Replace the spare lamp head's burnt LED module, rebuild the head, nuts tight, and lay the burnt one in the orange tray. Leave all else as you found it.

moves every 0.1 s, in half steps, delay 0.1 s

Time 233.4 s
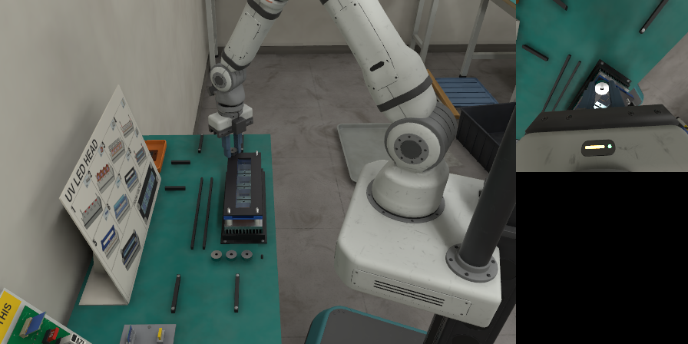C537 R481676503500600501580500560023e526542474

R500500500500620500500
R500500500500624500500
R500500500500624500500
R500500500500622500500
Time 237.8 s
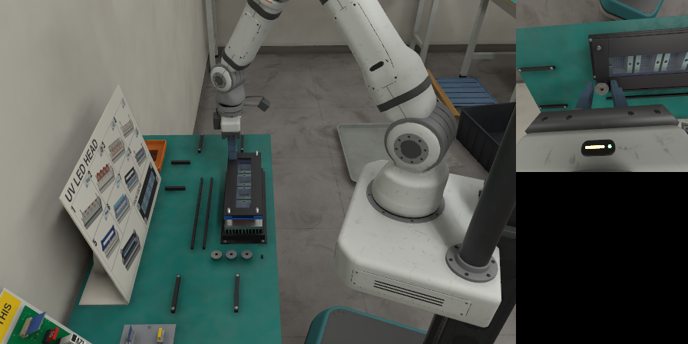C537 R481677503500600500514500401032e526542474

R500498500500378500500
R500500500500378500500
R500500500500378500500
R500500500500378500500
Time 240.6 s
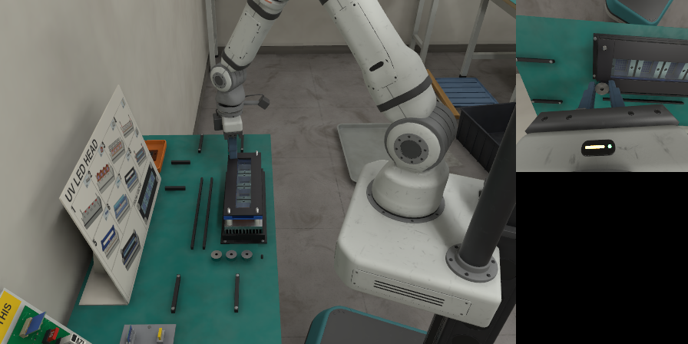C537 R481677503500600500505500400024e526542474

R500498500500610500500
R500498500500610500500
R500498500502610499500
R500498500502612499500
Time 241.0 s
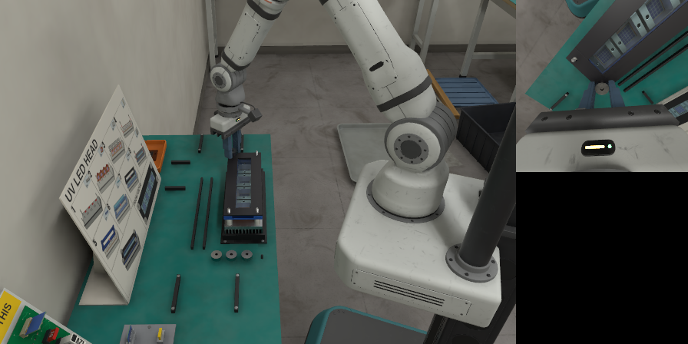C537 R481677503500600500432500427024e526542474

R500498500502612499500
R500500500500610500500
R500500500500610500500
R500500500502610499500
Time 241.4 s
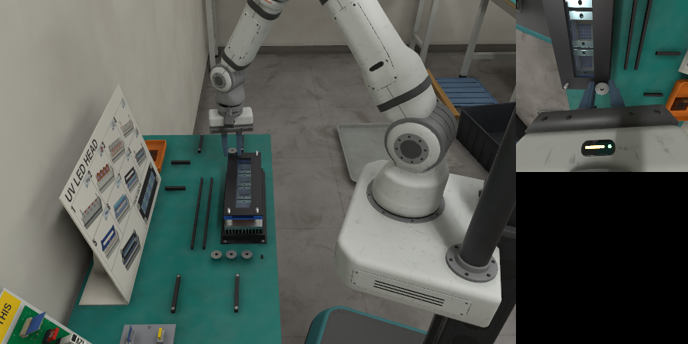C537 R481677503500600500400500499024e526542474

R500500500502610499500
R500500500500604500500
R500500500500598500500
R500500500500590500500
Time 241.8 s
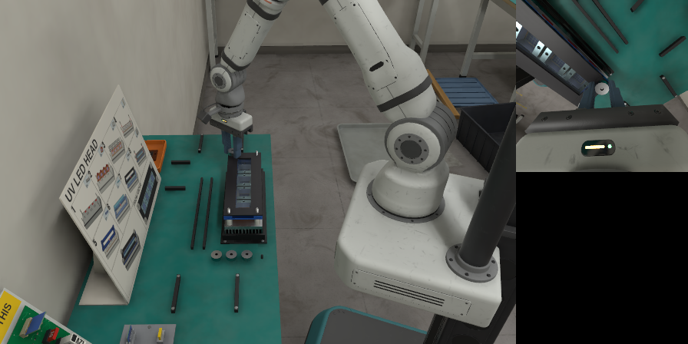C537 R481677503500600500428500570024e526542474

R500500500500582500500
R502500499500566500500
R502500499500548500500
R502500499500530500500
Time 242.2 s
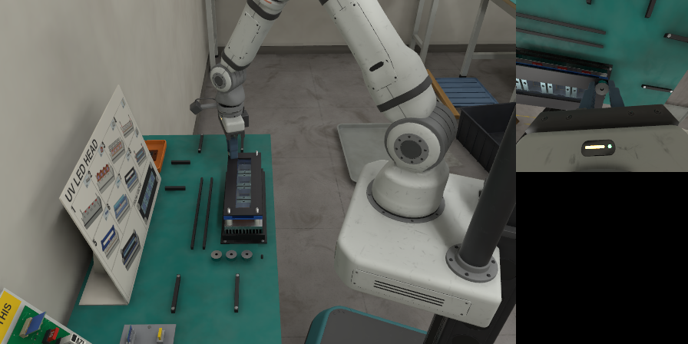C537 R481677503500600500473500596023e526542474

hold
hold
R502498499500504500515
hold
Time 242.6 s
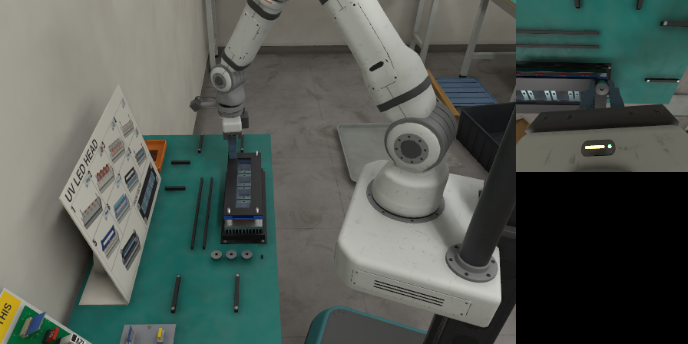C537 R481677503500600500489500599023e526542474

R502496499
R500492500
R500486500
R500478500500498500500
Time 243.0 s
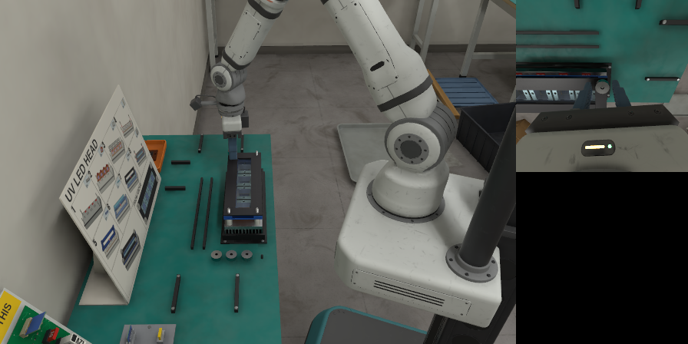C537 R481676503500600500490500600038e526542474

R500474500500490500500
R500474497500480500500
R501484486500458500500
R504494468499438498500
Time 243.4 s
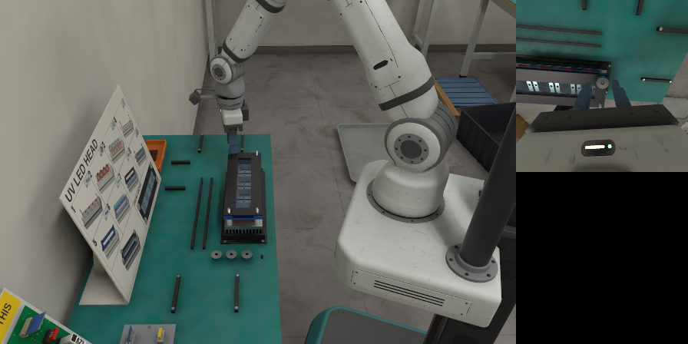C537 R481671503499600500480500598038e529539472

R509498437500422500500
R513500407500414500500
R516500381500410500500
R516498365500408500500
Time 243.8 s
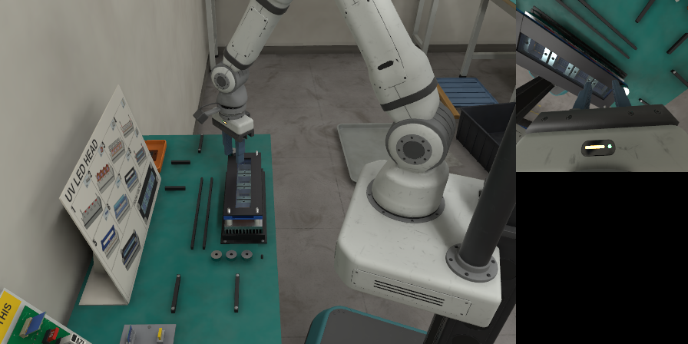C537 R484671487500600500429500571038e530536465

R518498358500408500500
R519498357499408498500
R521500358497410500500
R518500361497410500500
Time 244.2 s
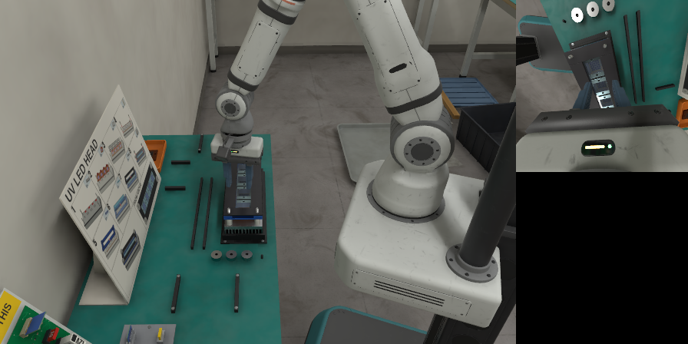C537 R487670461500600501402500519038e532532450

R517500372497408500500
R515500389499408498500
R510510420497408500500
R505522451497408500500
